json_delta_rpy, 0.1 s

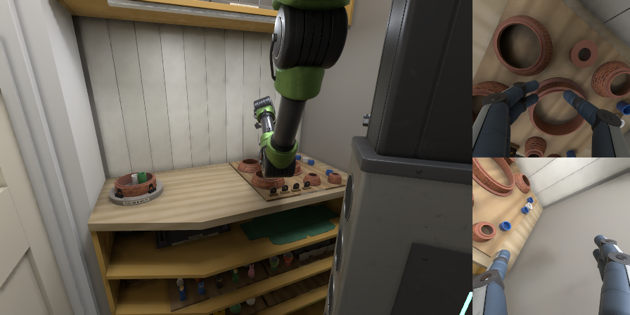R 532 12 1048, 86 38 -35, 42 -12 90, 126, tips 0 -75 146, 12 74 147, -12 74 147. L 603 407 923, 4 4 -100, 95 -32 2, 37, tips 0 28 145, 12 -27 147, -12 -27 147. Base. Camera -436 171 1239, 88 35 -32, 37 -93 0

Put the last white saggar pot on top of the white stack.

{"left": {"position": {"x": 16.3, "y": -17.7, "z": -3.0}, "rotation": {"roll": -0.3, "pitch": 0.3, "yaw": -0.1}}}
